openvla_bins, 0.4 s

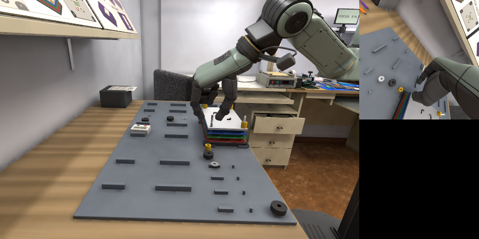R 78 -14 527, 0 79 61, -100 -6 8, 13, tips 20 34 148, 20 79 150, 8 53 89, -13 48 79. Base. Camera 281, 3 -93 -36

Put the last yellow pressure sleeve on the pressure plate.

127 149 130 129 125 126 31 128 125 129 128 132 129 128 128 129 128 128 130 128 128 128
